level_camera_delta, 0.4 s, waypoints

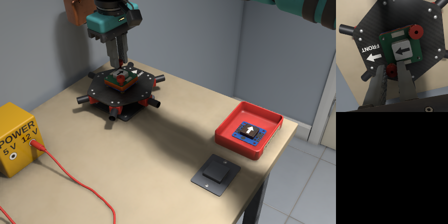R -123 431 708, 0 100 -1, -63 0 -78, 17. Camera 1329, -2 64 77, 100 2 0

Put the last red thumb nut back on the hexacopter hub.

R500501500500622500496
